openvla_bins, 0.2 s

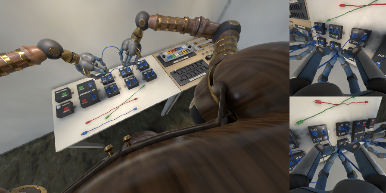R -139 -242 706, -46 55 70, -84 -53 -13, 14, tips 0 -15 177, 20 -3 178, -3 19 178, -13 0 176. L -281 -176 670, 44 10 89, -12 99 -5, 16, tips 0 15 176, 19 3 178, -2 -20 178, -14 0 176. Base. Camera 759, 0 -47 -88

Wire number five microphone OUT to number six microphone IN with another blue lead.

110 98 145 128 128 127 1 128 128 128 128 128 128 128 128 128 128 128 128 110 97 145 129 129 130 1 128 128 128 128 128 128 128 128 128 128 128 128 128 128 128
